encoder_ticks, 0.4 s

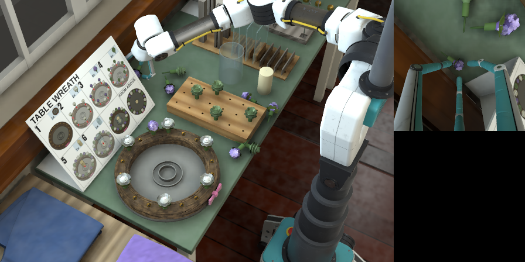R joints 81 15 -102 63 64 -67 -49, 803 -110 840, 36 -14 -92, -24 94 -24, 47, tips 0 -29 199, 26 15 199, -26 15 199. Torso joints 379. Base. Camera -119 942 2229, 33 -52 -78, -85 -53 -1
2970,2218,891,2766,2773,1285,1494,47,0,-29,199,26,15,199,-26,15,199,379,0,0,2048

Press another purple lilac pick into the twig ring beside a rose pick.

2937,2163,886,2647,2770,1316,1483,54,0,-33,199,29,17,199,-29,17,199,379,0,0,2048
